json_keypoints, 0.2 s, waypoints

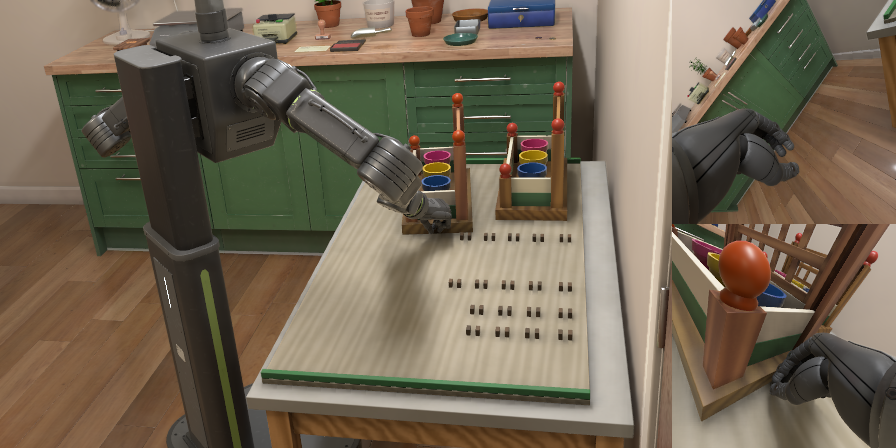R 423 -244 35, 22 28 -94, 97 -17 18, 2, tips 13 29 105, 18 39 102, 5 48 105, -8 34 55, -18 33 50. L 240 494 140, -1 3 -100, -90 -43 -1, 16, tips 12 -25 105, 20 -53 106, 5 -54 105, -8 -34 56, -18 -33 50. Base. Camera -661 -1671 910, 45 79 -43, 84 -54 -10
{"right": {"points": [396.8, -277.4, 147.6, 412.7, -242.2, 33.5, 433.6, -245.9, 37.3], "thumb": [12.8, 29.5, 105.0], "index": [18.0, 39.2, 102.3], "middle": [5.3, 48.1, 105.3], "ring": [-8.2, 33.7, 55.3], "little": [-17.5, 33.2, 50.1]}, "left": {"points": [240.4, 490.8, 259.5, 223.5, 486.7, 139.4, 255.6, 502.0, 139.6], "thumb": [12.2, -25.3, 104.5], "index": [19.7, -53.3, 105.6], "middle": [5.0, -53.6, 105.2], "ring": [-8.3, -33.6, 55.8], "little": [-18.1, -32.9, 50.5]}, "base": [0.0, 0.0, 0.000]}

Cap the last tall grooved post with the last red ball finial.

{"right": {"points": [401.5, -272.2, 148.3, 413.5, -236.1, 33.6, 442.4, -241.1, 38.9], "thumb": [13.0, 30.3, 104.8], "index": [23.5, 58.1, 107.3], "middle": [5.3, 48.2, 105.4], "ring": [-8.3, 34.5, 55.6], "little": [-17.7, 33.2, 49.5]}, "left": {"points": [240.8, 490.8, 259.4, 223.9, 486.7, 139.3, 255.9, 501.9, 139.5], "thumb": [12.2, -25.4, 104.5], "index": [19.7, -53.2, 105.7], "middle": [4.3, -53.7, 105.2], "ring": [-8.1, -33.6, 55.4], "little": [-17.6, -32.7, 50.1]}, "base": [0.0, -0.2, 0.000]}
